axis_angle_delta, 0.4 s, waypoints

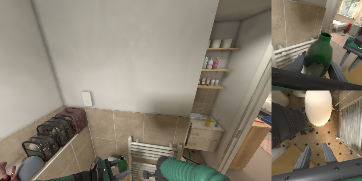R 354 -172 1155, -1 0 -100, 99 -12 -1, 34. L 465 -5 1267, 38 -85 -38, -91 -41 0, 57. Base. Camera 128 -14 1852, 93 -13 -35, -14 -99 0

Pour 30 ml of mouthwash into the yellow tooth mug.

right position: -0.1 0.0 0.1; rotation: -0.97 -0.24 0.08 0.1
left position: -0.2 0.0 0.1; rotation: -0.53 -0.70 0.48 0.1; gripper: 4.7
base: 0.0 -0.4 -14.7
